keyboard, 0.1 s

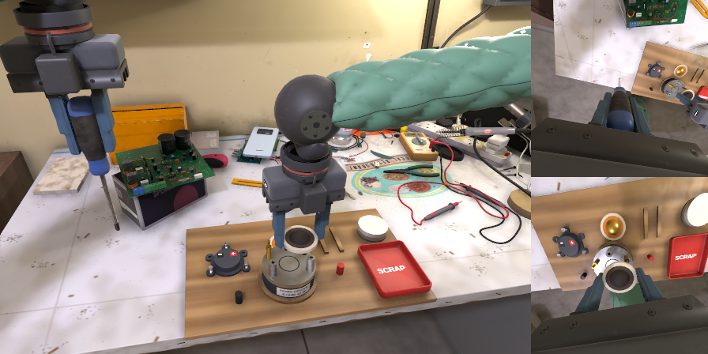R 56 388 416, 0 100 0, 96 0 27, 56. L -213 211 389, 0 100 -1, 98 0 18, 29. Camera 1261, 0 56 83, 100 -1 0

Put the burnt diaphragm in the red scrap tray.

R> d15 w2 q6 x6 L> x29
